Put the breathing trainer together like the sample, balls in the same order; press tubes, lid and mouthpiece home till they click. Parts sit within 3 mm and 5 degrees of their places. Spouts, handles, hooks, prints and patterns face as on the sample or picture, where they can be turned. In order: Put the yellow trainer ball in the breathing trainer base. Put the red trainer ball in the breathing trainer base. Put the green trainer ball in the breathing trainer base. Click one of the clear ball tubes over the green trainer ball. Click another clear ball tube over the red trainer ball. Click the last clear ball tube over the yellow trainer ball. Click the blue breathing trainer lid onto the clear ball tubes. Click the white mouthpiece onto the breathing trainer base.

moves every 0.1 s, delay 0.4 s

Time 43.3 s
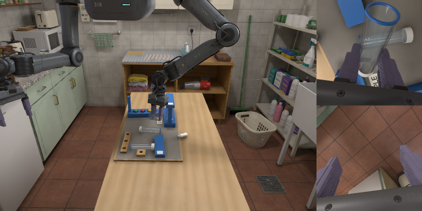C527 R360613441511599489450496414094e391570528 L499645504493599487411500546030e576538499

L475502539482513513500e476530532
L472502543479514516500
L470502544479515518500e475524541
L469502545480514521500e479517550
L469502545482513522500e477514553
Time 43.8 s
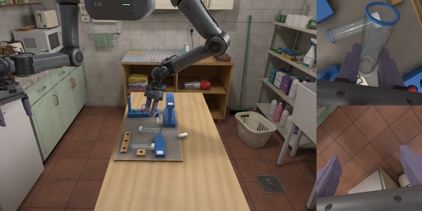C527 R360613441511599489450496414094e391570528 L488645520474591468421499561030e569549507

L472501539485511519500e475510548
L475500528488507516500e475506541
L482500518492504512500e479504532
L488500512495503508500e485502521
L494500506
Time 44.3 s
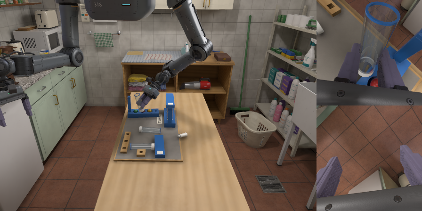C527 R360613442511599490450496414094e391570528 L472647544435558451440500580030e555561531

hold
hold
hold
hold
L500506500500500501500
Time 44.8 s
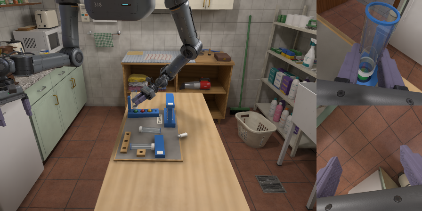C527 R360613442511599489450496414094e391570528 L464646552424541450445500584030e545563547

L501512500
L501512500
L501510500
L500509501
L500508501
L500505500
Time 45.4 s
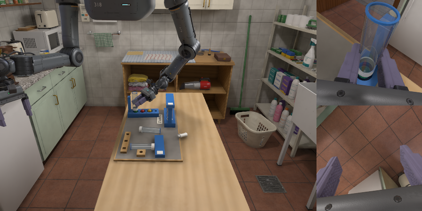C527 R360613442511599489450496414094e391571528 L464650552423540450445500584030e543564548

hold
hold
L500503500
L500506500
L501507500501500500500
